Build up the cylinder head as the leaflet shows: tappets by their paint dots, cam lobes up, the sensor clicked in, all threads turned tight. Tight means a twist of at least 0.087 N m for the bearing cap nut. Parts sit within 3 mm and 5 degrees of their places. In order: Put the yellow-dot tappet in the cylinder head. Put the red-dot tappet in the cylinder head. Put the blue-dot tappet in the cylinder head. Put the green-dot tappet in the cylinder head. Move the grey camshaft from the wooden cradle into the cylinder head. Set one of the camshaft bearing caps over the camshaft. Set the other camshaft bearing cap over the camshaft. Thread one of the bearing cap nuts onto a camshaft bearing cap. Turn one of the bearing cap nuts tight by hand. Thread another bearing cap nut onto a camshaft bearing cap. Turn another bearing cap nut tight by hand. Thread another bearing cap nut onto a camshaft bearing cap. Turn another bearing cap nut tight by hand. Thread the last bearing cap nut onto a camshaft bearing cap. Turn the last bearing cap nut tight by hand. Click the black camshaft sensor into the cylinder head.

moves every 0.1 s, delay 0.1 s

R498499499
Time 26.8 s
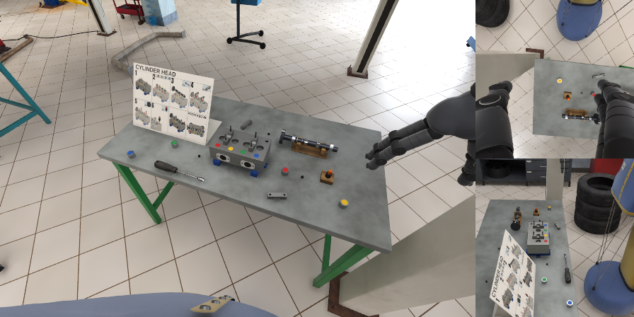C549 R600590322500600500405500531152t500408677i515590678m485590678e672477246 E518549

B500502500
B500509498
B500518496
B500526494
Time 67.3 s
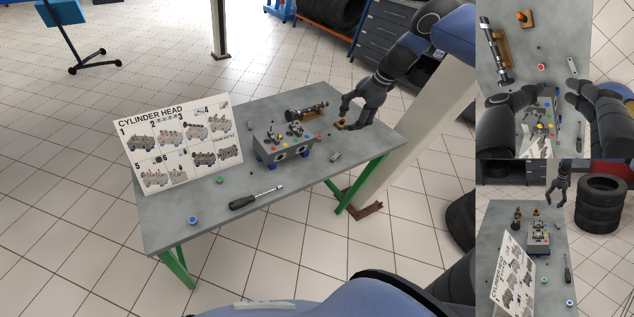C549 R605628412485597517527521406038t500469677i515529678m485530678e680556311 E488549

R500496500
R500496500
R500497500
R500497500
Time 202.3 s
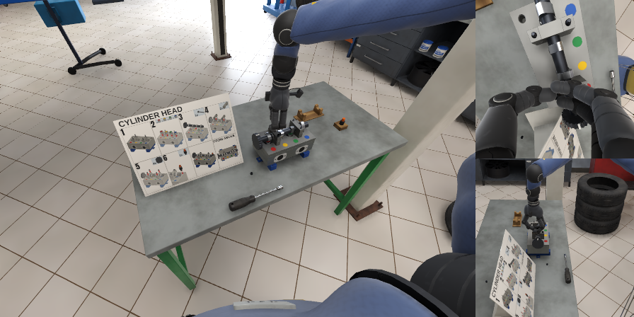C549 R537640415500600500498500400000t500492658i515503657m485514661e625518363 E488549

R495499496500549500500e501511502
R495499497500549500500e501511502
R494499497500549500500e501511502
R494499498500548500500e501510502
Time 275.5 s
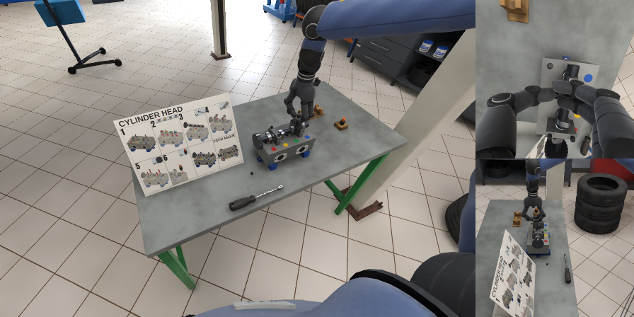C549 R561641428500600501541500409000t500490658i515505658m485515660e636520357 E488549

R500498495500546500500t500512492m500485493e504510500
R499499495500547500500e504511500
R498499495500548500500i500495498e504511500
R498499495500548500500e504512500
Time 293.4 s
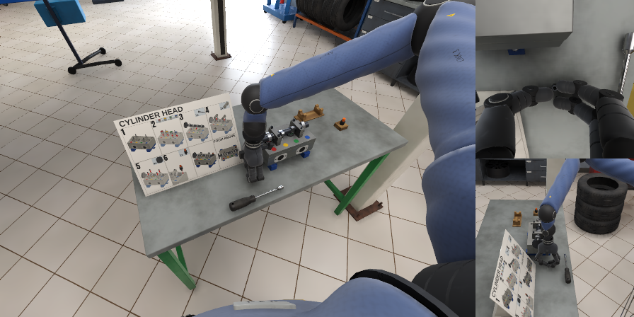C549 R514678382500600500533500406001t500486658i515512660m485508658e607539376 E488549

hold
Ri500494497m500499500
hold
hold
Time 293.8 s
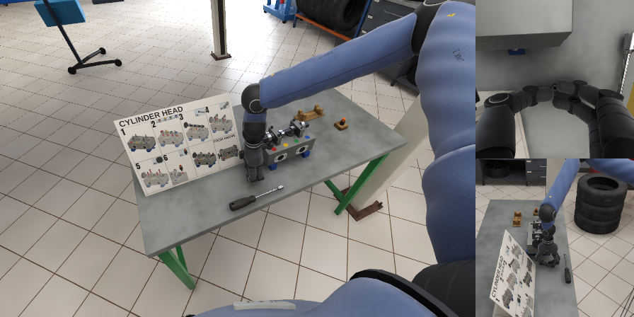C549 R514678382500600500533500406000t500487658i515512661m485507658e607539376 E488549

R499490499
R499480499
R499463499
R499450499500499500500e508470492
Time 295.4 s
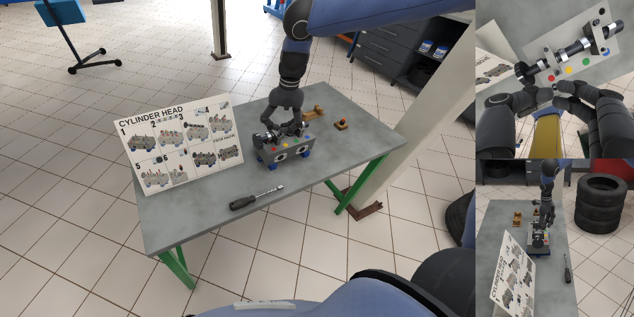C549 R541629398499600500600501499000t500487658i515512661m485507658e632507355 E488549

R539505522501464499500e518505488
R540506522501466499500e518505488
R536507519501473499500e514506491
R529507515500481499500e511506494
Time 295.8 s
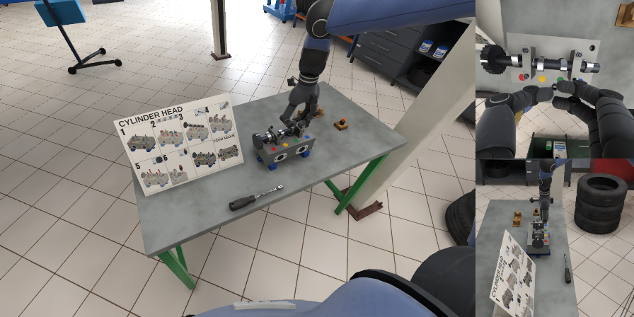C549 R558632408500600500587500549000t500487659i515512660m485507658e640509350 E488549

R520508510500489499500e507507497
R511509505e504508500
R504506502e502505501
R501501500501500500500e501502500
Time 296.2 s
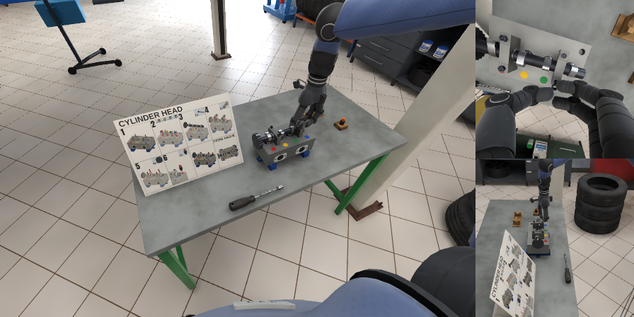C549 R566636412500600499580500560000t500487659i515512660m485507658e643511348 E488549

hold
hold
hold
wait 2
R498500499
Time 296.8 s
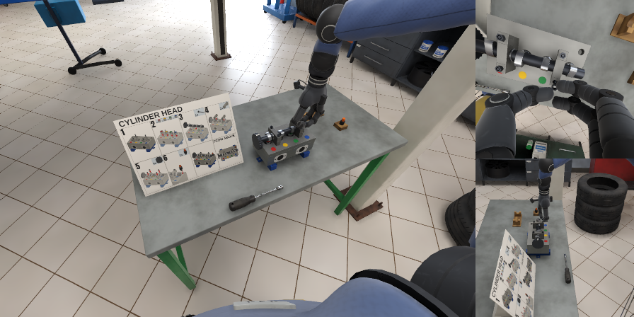C549 R566636413500600500580500560000t500487659i515512660m485507658e643511348 E488549

R498502499
R498503500
R499503500
R499502499
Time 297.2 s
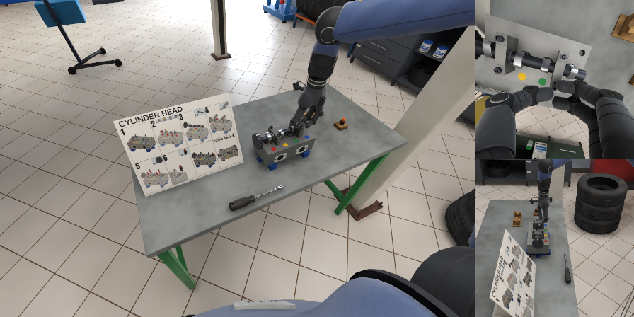C549 R565638413500600500580500560000t500487659i515512660m485507658e643511348 E488549

R499502498
R499502498
R499502499
R499501499
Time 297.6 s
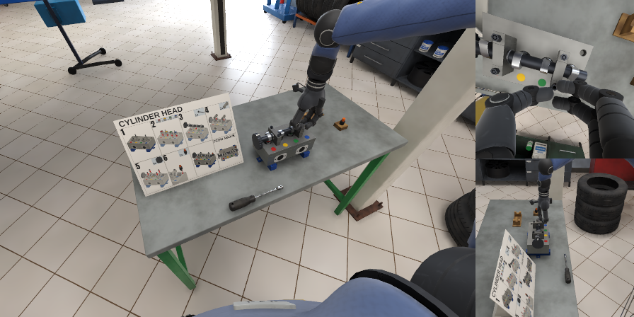C549 R565640413500600500580500560000t500487659i515512660m485507658e643512349 E488549

R499500499
hold
hold
R498500498500520500500t500505497i500492496m500498499
R496499497500540500500t500508496i500490495m500497498
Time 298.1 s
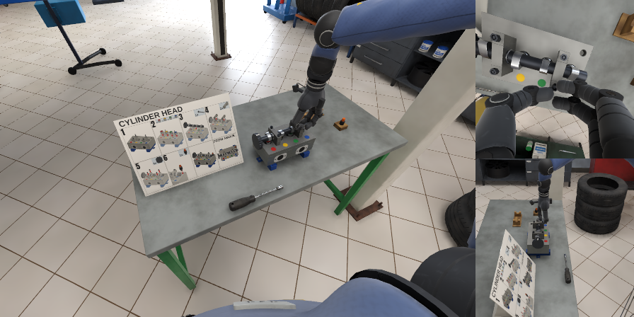C549 R566640413500600500582500558000t500487659i515511660m485507658e643513349 E488549

R496499498500548500500m500496498e500509503
R496499498500548500500e499507503
R496499499500549500500e500509503
R496499499500549500500e501511503
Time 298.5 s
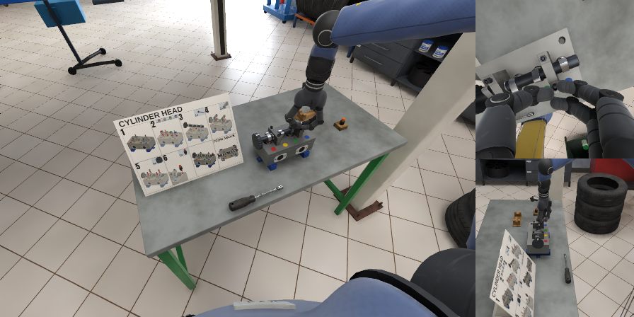C549 R564640413500600500600500492000t500487659i515512660m485503657e643515349 E488549

R496499500500548500500e500510503
R496499500500548500500e500510503
R496499500500548500500e500510503
R497500501500548500500e500509503
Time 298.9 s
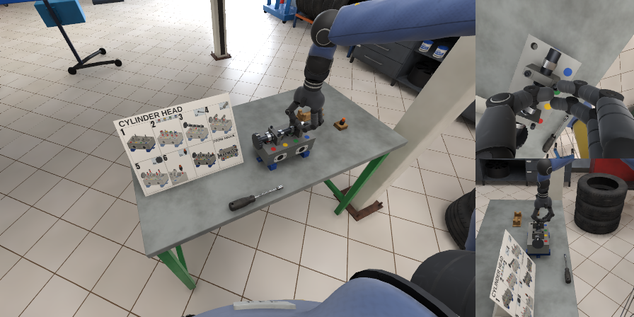C549 R563640413500600500576500434000t500488659i515512661m485503656e644519350 E488549

R497499501500550500500
R497499501501550500500
R498500502501550500500e500509502
R498499502500550500500
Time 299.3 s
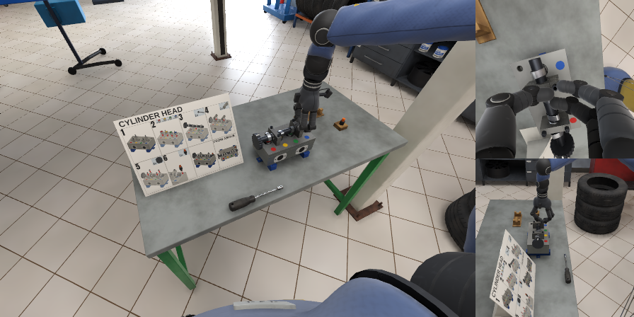C549 R563640414500600501504501400000t500487659i515512661m485503656e644522351 E488549

R498499502500550500500
R499500502500550500500e502509501
R500499502500551500500
R500499501500550500500
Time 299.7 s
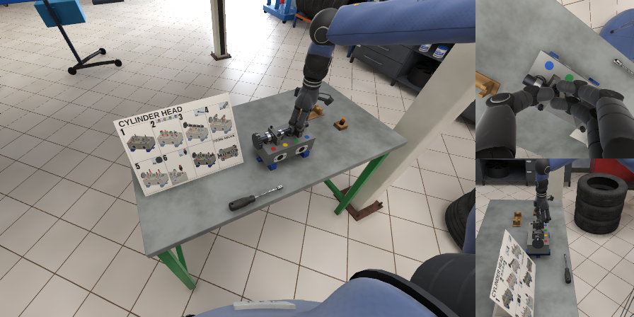C549 R563640415500600500442500419000t500487659i515512661m485503656e644525351 E488549

R501499501501550500500e502508500
R501499501501550500500
R501499500500549500500
R501499500500548500500e502508500
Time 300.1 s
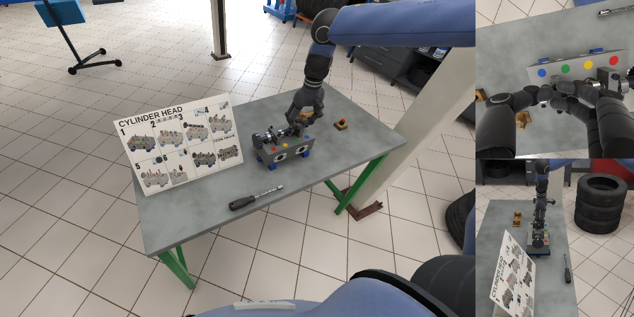C549 R564640416501600500401501489000t500487659i515512661m485503656e646528351 E488549

R501499499500548500500
R501499498501549500500e504507498
R501499498501548500500
R501499498500548500500e504506498
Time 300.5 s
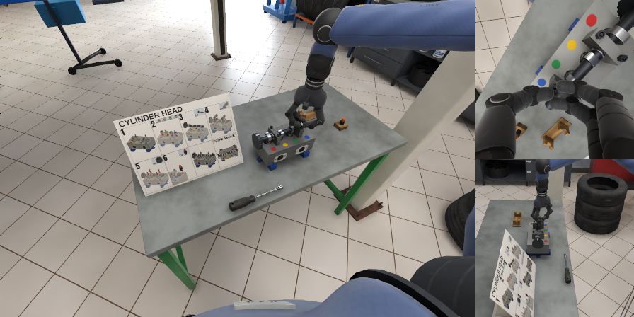C549 R565640416500600500413500549000t500487660i515512661m485503656e647530351 E488549

R500499497500548500500
R500499497501548500500
R500499497501548500500e502507499
R499499497500540500500
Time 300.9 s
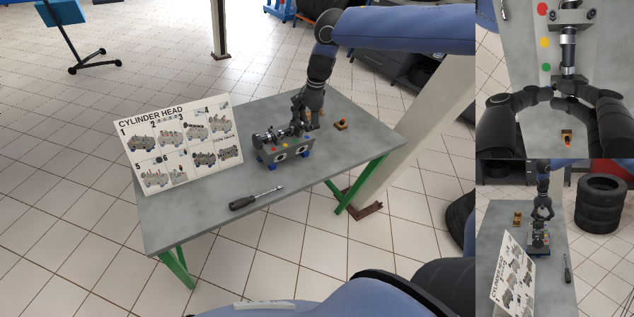C549 R566640415500600500475500597000t500487660i515512661m485503656e649533350 E488549

R499497498500521500500e499497500
hold
R499496499
hold
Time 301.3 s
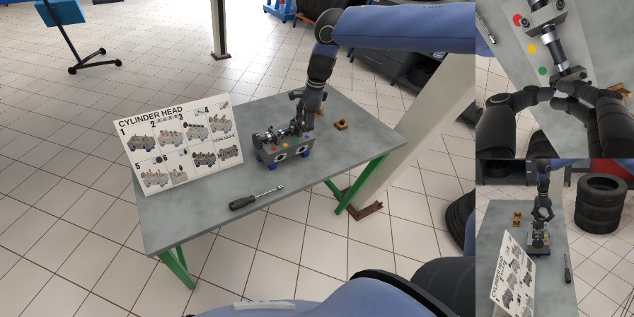C549 R566640414501600500502500600000t500487660i515511661m485503656e649532349 E488549

Rt500510494i500489494m500499500
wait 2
R499498499t500505497i500494497e499496500
R499499500500497500500t500500499i500499500m500501500e498489500
R498499501500482500500t500498500i500501500m500502500e496487501
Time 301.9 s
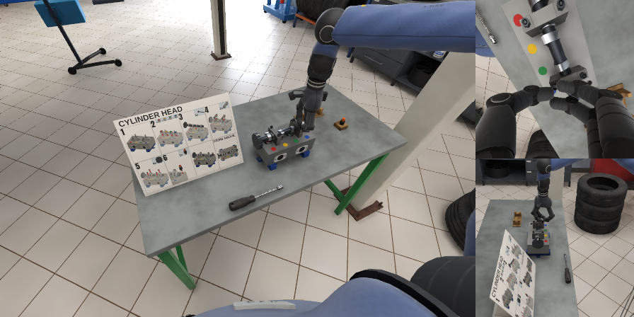C549 R566640414501600500501500600000t500487660i515512661m485502657e648531349 E488549

R498499501500467500500t500497500i500503500m500503500
R498499501500459500500t500496500i500505500m500504500e496495502
R499499501500454500500t500495500i500506500m500509501
R498498501500452500500t500497499i500503499m500509502e496495502
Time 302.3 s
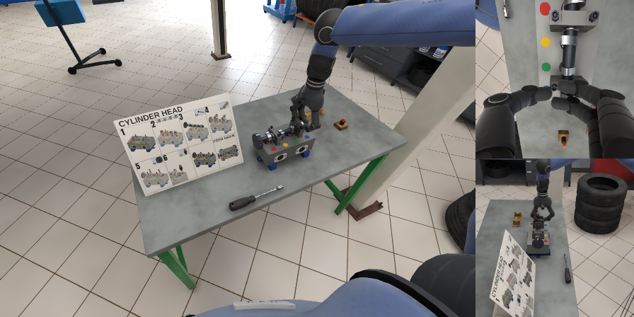C549 R566640415501600500454500589004t500484660i515514661m485505657e647527350 E488549

R497498499500451500500t500499499m500508503
R496498497500451500500t500501499m500505502e496495502
R497499495500451500500e497494501
R498499495500450500500m500502501e498494500
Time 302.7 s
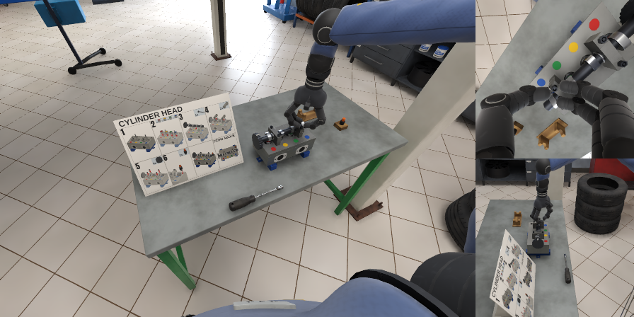C549 R565640415500600500406500535011t500482659i515517660m485514659e646524350 E488549

R499498495500450500500e499495499
R500498495500451500500e499494499
R502498496500453500500
R503498498500454500500
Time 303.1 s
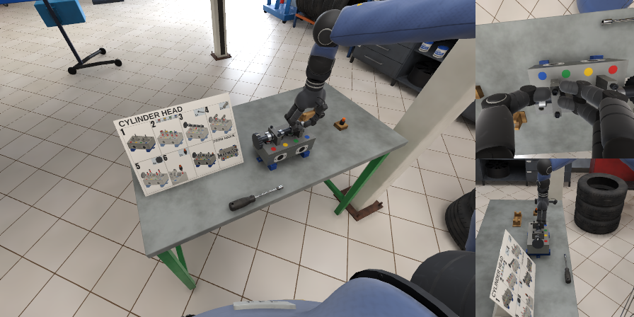C549 R565640414500600500404500472011t500482659i515517660m485516660e645520350 E488549

R503498499500456500500
R502498500500455500500
R501498501500453500500
R500499502500453500500
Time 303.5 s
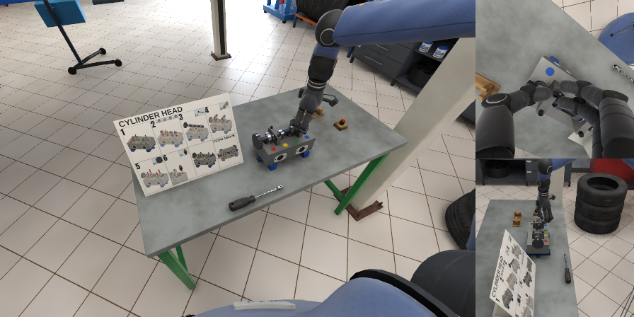C549 R566640414500600500451500413011t500482659i515517660m485516660e646519349 E488549

R499499502500452500500
R498498502501452500500e494495503
R498497502501452500500
R497498502500453500500e493492503
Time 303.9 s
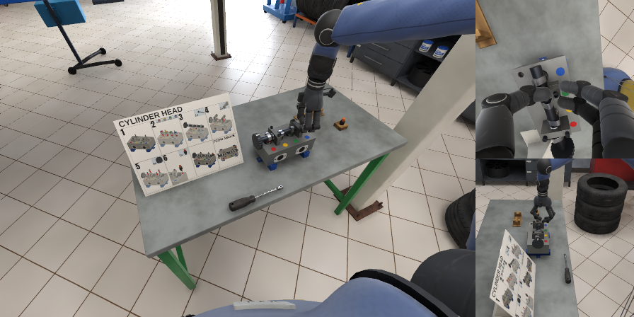C549 R566640415500600500521500402011t500482659i515517660m485516660e644517349 E488549

R497499501500453500500
R496498501500453500500
R496498501500451500500e493492503
R496498500501450500500e491489503
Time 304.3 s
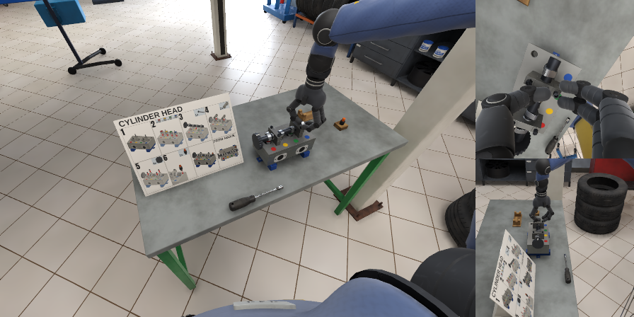C549 R565640416500600500579500439012t500482659i515517660m485516660e642513350 E488549

R496498499501450500500
R495498498500450500500
R496498498500457500500
R498499498500477500500
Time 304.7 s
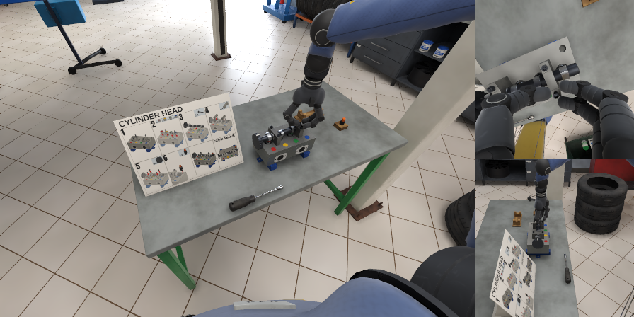C549 R564640417500600500600500509012t500482659i515517660m485516660e638509351 E488549

hold
hold
R500498499500518500500t500503500i500497500m500497500
R501498500500533500500t500505500i500495500m500495500
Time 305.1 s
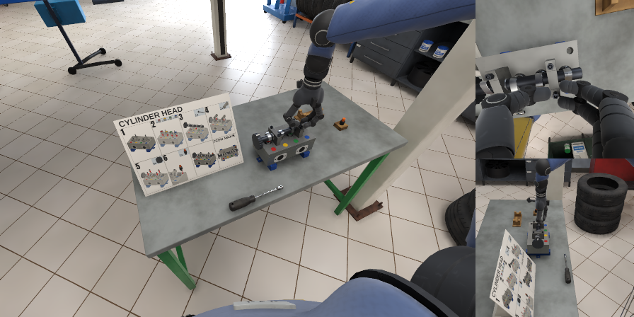C549 R564640416500600500598500518011t500482659i515517660m485516660e638508351 E488549

R502499500500527500500t500505500i500495500m500495500
R500499499500513500500t500504500i500495500m500500499
R499498499500506500500t500504500i500495500m500501499
R499498499500507500500t500504500i500495500
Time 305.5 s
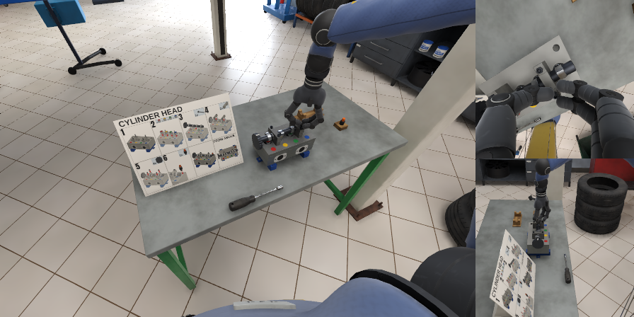C549 R564640417500600500599500485002t500488659i515511660m485514661e639511351 E488549

R501498499500523500500t500500499i500499499m500498499
R502499498501540500500t500504496i500497497m500493497
R503499498501548499500t500509493i500493495m500488495e507512499
R503499497500550499500t500512491i500491494m500486493
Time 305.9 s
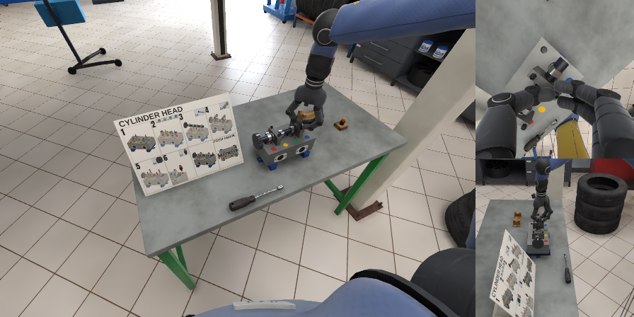C549 R565640417500600501585500447000t500489658i515507659m485515660e642514350 E488549

R502499497500550500500t500512492i500493496e505510499
R502499496500550500500t500513492i500495498m500485493
R501499496500548500500
R500499495500548500500i500495498e505509499
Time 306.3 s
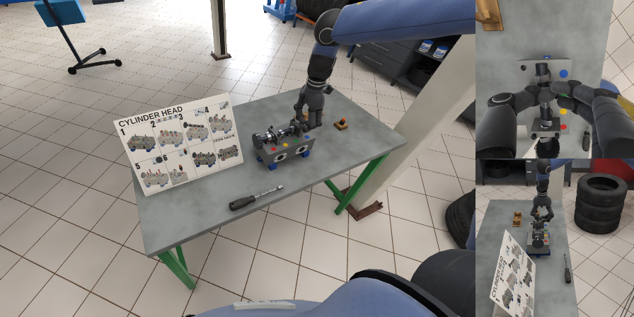C549 R567640416500600500526500403000t500490658i515502656m485515661e644517350 E488549

R500499495500548500500t500513491m500484492e504507499
R499499495500548500500e503509500
R498499495500547499500e503509500
R497499495500548499500e502510501
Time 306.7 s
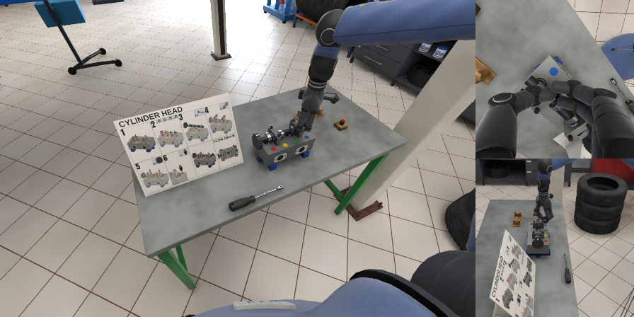C549 R567640414500600500456500410000t500491658i515502657m485515661e646521349 E488549

R497499496500548500500e503509500
R496499497500548500500e503508500
R496499497500548500500e501508501
R495499498500547500500e500508502
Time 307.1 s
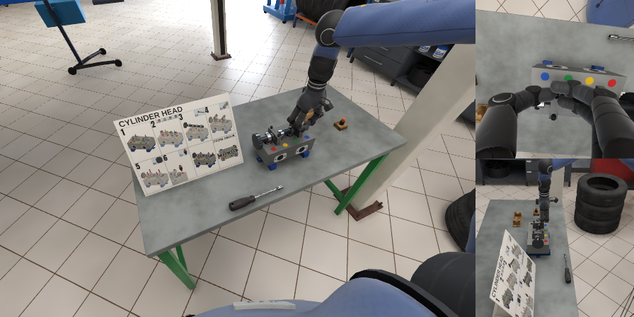C549 R566640413500600500408500461000t500491659i515502657m485515661e647524349 E488549

R495499498500548499500e499507503
R495499499500548499500e499507503
R495499500501548500500e498508503
R495499501501548500500e500507502
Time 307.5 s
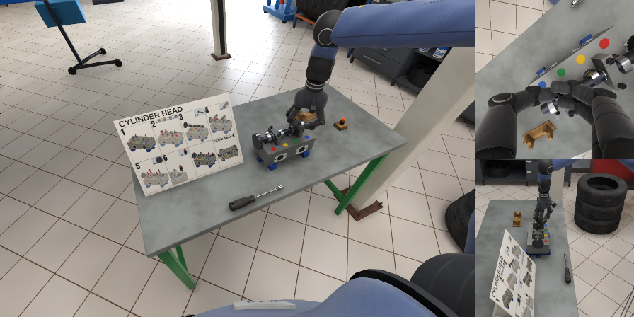C549 R565640412501600500405501531000t500491659i515502657m485515661e647526350 E488549

R495499502500548500500e499507503
R496499502500548500500t500512492m500485492e498506503
R496499503500548500500t500506497i500498499m500493497e498507503
R497499504500548500500t500499500i500501500m500501500e500508502
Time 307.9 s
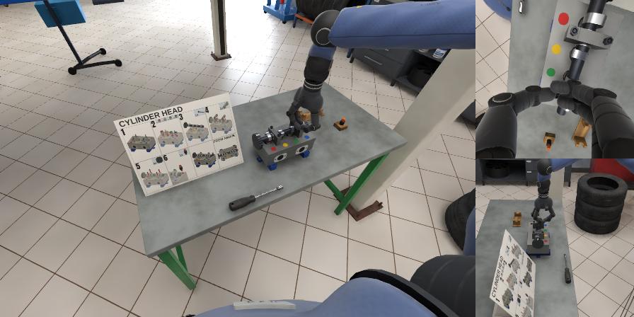C549 R563640413501600500442500581000t500490659i515502657m485515661e647528351 E488549

R498499503500536500500t500498500i500502500m500502500e500507502
R500499500500500500500t500497500i500503500m500504500
R500498497500467500500t500496500i500504500m500505500e502498498
R501498495500454500500t500494499i500510501
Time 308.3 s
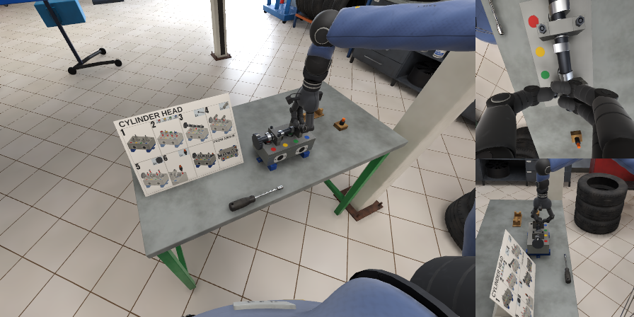C549 R563640414500600500479500598000t500488659i515504657m485517661e646530351 E488549

R502497496500452500500i500510502m500500499e503497497
R503499497500452500500t500497500i500508502m500497499e503496497
R502499498500452500500i500505502
R502498498500452500500e501495498
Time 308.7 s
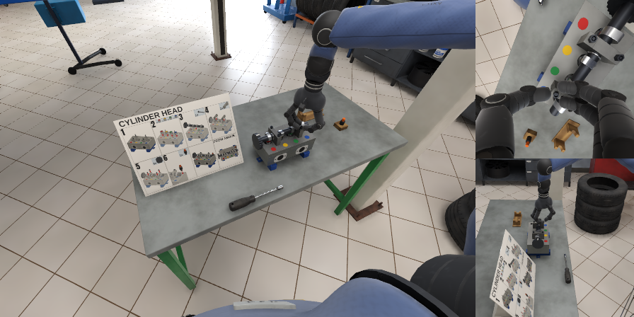C549 R564640412500600500416500554011t500482658i515514659m485518660e647528350 E488549

R503498499500452500500
R503498499500452500500
R502499500500452500500e500495499
R502499501500452500500
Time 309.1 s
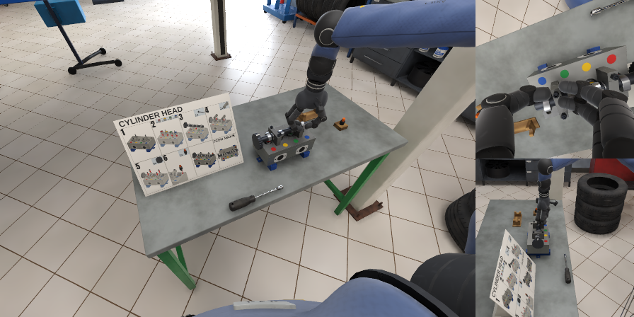C549 R565640412500600500400500494011t500482659i515516660m485517660e648526349 E488549

R501498501500452500500
R502498501500453500500e498495500
R501498502500452500500
R500498503500452500500
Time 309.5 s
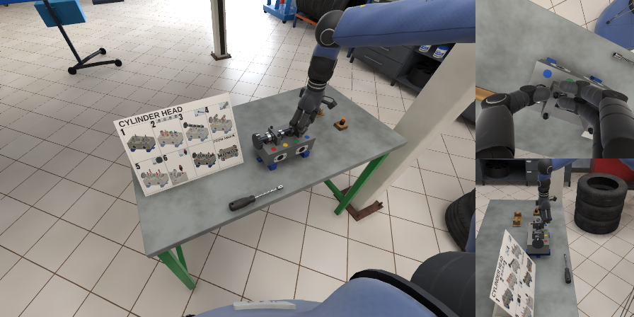C549 R567640414500600500435500424011t500482659i515516660m485516660e647523349 E488549

R500499502500452500500e496495502
R500498502501452500500
R499498502501452500500e495493502
R497498502500452500500
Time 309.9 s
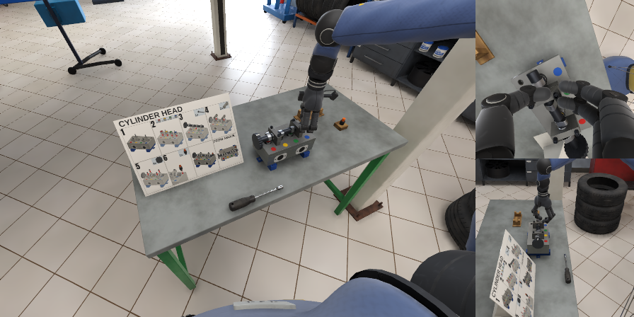C549 R567640415500600500501500400011t500482659i515516660m485516660e646520349 E488549

R497498502500452500500
R497498501500452500500e495494502
R497498501500452500500
R496498500500452500500e493492503
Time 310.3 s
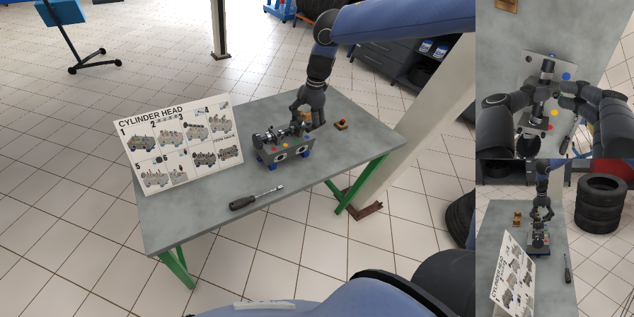C549 R566640416500600500567500426011t500482659i515516660m485516660e643516350 E488549

R496499499500451500500e493491503
R496498500500458500500e495493502
R498498499500478500500e498498501
hold
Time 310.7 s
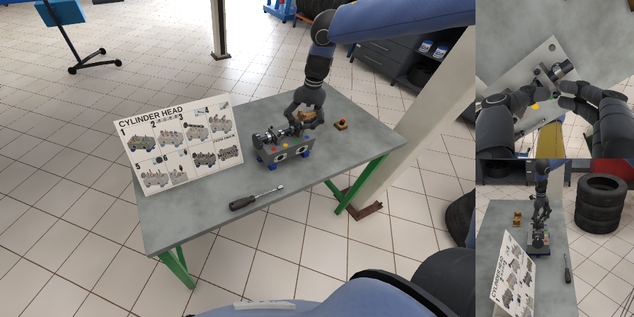C549 R565640417501600500597499477011t500482659i515516660m485516660e640512351 E488549

hold
R498499499501498500500t500503500i500498500m500497500
R497499499501496500500t500506500i500495500m500495500e503510501
R498498499500498500500m500495500e505514501
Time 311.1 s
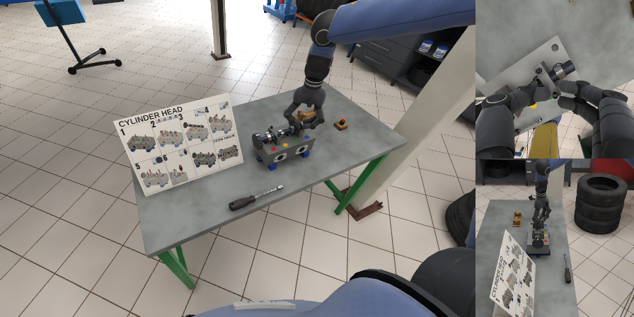C549 R564640417501600500599500484009t500484659i515515660m485515660e640512351 E488549

R500499499500502500500t500504500i500495500m500499500e505514501
R499498499500505500500t500504500i500495500
R499499499500508500500t500504500i500495500
R500498499500523500500t500500499i500500499m500498499
